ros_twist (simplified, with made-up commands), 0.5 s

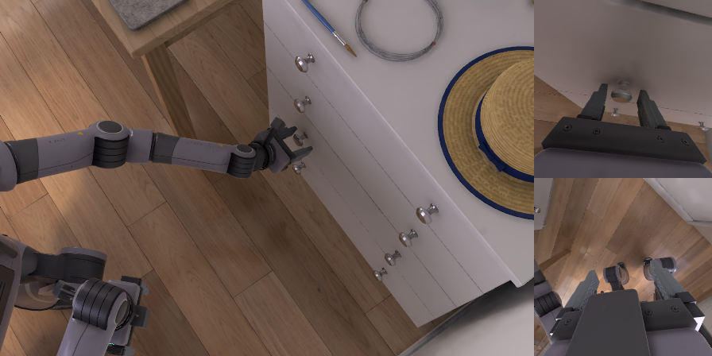R 399 59 416, 0 0 -100, 0 -100 0, 94. L 614 567 69, 54 56 -63, 72 -70 -1, 54. Camera 681 -18 1568, -8 30 -95, 98 17 -3

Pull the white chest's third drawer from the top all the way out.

right_twist: {linear: {x: 0.000, y: 0.000, z: 0.000}, angular: {x: 0.00, y: 0.00, z: 0.00}}
right_gripper: {position: 0.094}
left_twist: {linear: {x: -0.008, y: -0.008, z: 0.000}, angular: {x: -0.01, y: -0.01, z: 0.00}}
left_gripper: {position: 0.000}
